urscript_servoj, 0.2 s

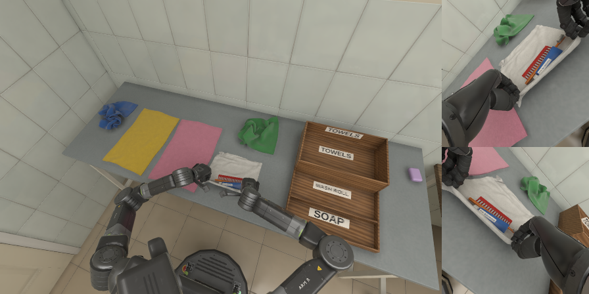R joints 91 39 -94 114 53 -71 71, 487 -89 43, -4 1 -100, 98 20 -3, 0, tips 14 47 121, 19 59 126, 4 56 125, -12 51 122, -28 53 109. L joints 54 33 -48 115 38 -93 44, 487 115 42, -4 0 -100, -98 21 4, 0, tips 15 -49 121, 19 -59 127, 4 -50 123, -12 -49 122, -28 -51 109. Torso joints 255. Base. Camera 140 -170 1010, 48 24 -84, 35 -94 -7
servoj([1.5964, 0.6773, -1.6460, 1.9902, 0.9211, -1.2364, 1.2428]) # right
rq_move(255) # right
set_thumb([0.014, 0.047, 0.121]) # right
set_index([0.019, 0.059, 0.126]) # right
set_middle([0.004, 0.056, 0.125]) # right
set_ring([-0.012, 0.051, 0.122]) # right
set_little([-0.028, 0.053, 0.109]) # right
servoj([0.9496, 0.5740, -0.8427, 2.0111, 0.6670, -1.6250, 0.7747]) # left
rq_move(255) # left
set_thumb([0.015, -0.049, 0.121]) # left
set_index([0.019, -0.059, 0.127]) # left
set_middle([0.004, -0.050, 0.123]) # left
set_ring([-0.012, -0.049, 0.122]) # left
set_little([-0.028, -0.051, 0.109]) # left
set_torso([0.255])
set_base([0.000, 0.000, 0.0000])

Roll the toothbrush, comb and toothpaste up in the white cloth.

servoj([1.6082, 0.6753, -1.6365, 1.9811, 0.9529, -1.2438, 1.2264]) # right
set_thumb([0.019, 0.069, 0.109]) # right
set_index([0.019, 0.039, 0.117]) # right
set_middle([0.005, 0.047, 0.121]) # right
servoj([0.9645, 0.5668, -0.8355, 1.9999, 0.6886, -1.6422, 0.7697]) # left
set_thumb([0.019, -0.070, 0.109]) # left
set_index([0.020, -0.036, 0.117]) # left
set_middle([0.005, -0.046, 0.121]) # left
set_base([0.000, 0.000, -0.0001])
